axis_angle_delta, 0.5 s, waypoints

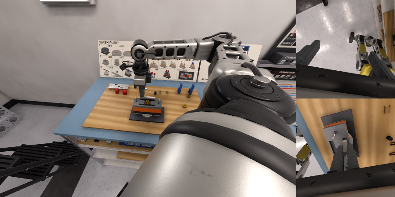R 355 -337 162, 0 0 -100, 54 -84 0, 9. L 288 365 387, 0 0 -100, 0 -100 0, 110. Base. Head -51 45. Camera 92 -63 499, 45 -55 -70, -77 -63 0

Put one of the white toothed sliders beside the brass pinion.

right position: -0.1 0.1 -1.8; gripper: 0.0
left position: 0.0 0.0 0.0
